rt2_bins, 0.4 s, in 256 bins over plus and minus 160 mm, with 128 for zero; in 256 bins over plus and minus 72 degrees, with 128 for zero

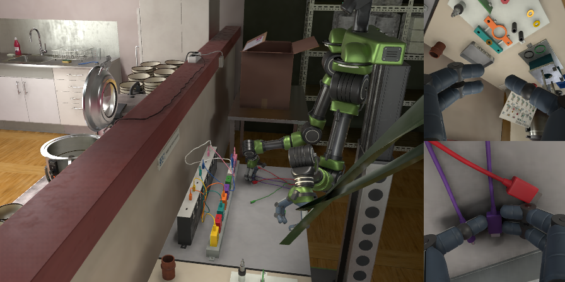R 458 -277 1, 1 2 -100, 36 93 3, 15, tips 0 -16 130, 12 15 131, -12 15 131. L 295 657 342, 37 20 -91, -65 75 -9, 25, tips 0 21 129, 12 -20 131, -12 -20 130. Base. Camera 362 1750 1097, 15 -91 -39, -99 -17 1

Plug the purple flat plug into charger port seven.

0 128 128 127 128 128 128 255 128 140 119 128 121 123 128 119 123 128 128 128 128 128 128 205 128 128 128 128 128 128 128 128 128 128 128 128
